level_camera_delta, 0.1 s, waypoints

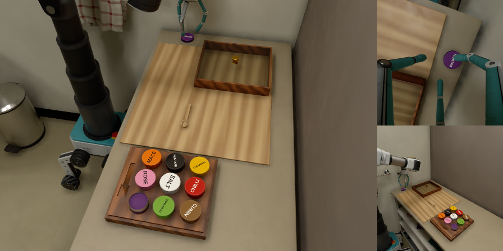R -10 789 1176, -8 100 2, 40 2 92, 70, tips 0 -41 200, 36 21 200, -36 21 199. Base. Camera 870, 0 78 63, 100 1 0

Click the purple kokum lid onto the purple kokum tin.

R500525538501496499499t500501499i500500500m500500500 B500501500
